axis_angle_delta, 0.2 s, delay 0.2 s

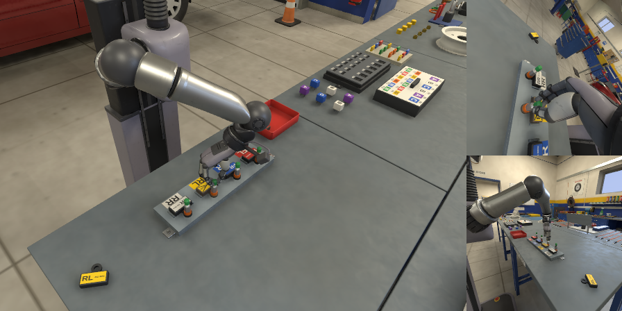R 452 -158 925, 0 0 -100, -54 -84 0, 5, tips 13 29 104, 20 47 105, 5 46 105, -9 35 48. Base. Camera 852 -548 1524, -49 55 -68, 72 69 4

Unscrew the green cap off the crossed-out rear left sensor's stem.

position: 0.0 -0.1 0.0; rotation: 0.00 0.00 1.00 55.5; gripper: 0.0; thumb: 0.0 0.9 -0.3; index: -0.1 -0.4 -0.1; middle: 0.0 -0.5 -0.2; ring: 0.0 0.0 0.0
base: 0.0 0.0 0.0
